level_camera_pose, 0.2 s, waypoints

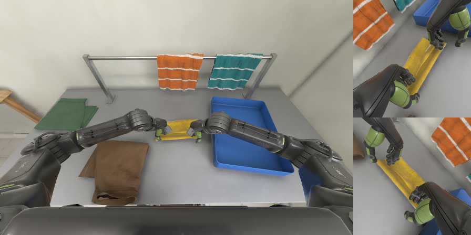R 95 551 296, -1 98 -19, -37 17 91, 32, tips 15 23 125, 21 70 125, 4 70 125, -13 70 122, -27 73 110. L -77 552 308, 0 98 -18, -38 -16 -91, 31, tips 15 -24 124, 21 -70 125, 4 -70 125, -13 -71 122, -28 -72 110. Base. Head 0 52. Camera 613, 0 79 61, 100 0 0
R524638324499598481463517591032t500500500i500500500m500500500r500500500l500500500 L481638327500598482462484409031t500500500i500500500m500500500r500500500l500500500 B500500500 E500500

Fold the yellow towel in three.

R524638326499598482464516592032t500499499i500501500 L481638328500599483463484409031i500499500r500501500
